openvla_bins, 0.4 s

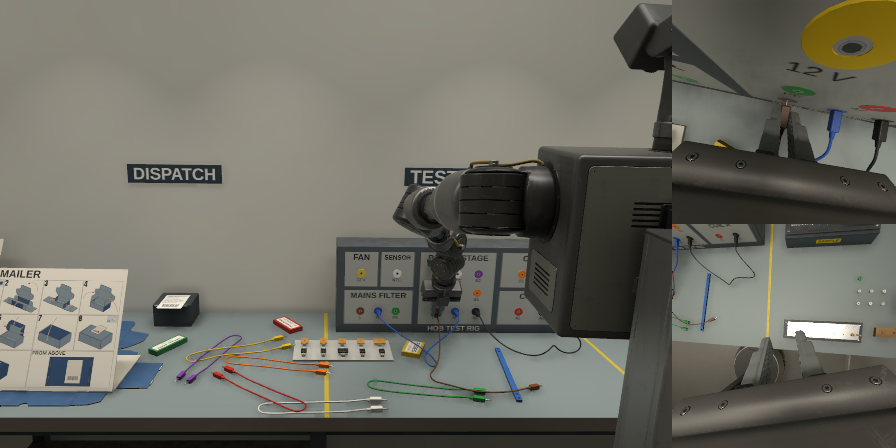R 926 30 1180, -19 80 58, 96 2 29, 30. L 306 268 1578, -2 76 65, 100 1 2, 11. Base. Camera 683, 2 -98 -22

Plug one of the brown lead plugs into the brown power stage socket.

128 128 128 128 128 128 69 128 126 137 132 128 128 0 128 128 128
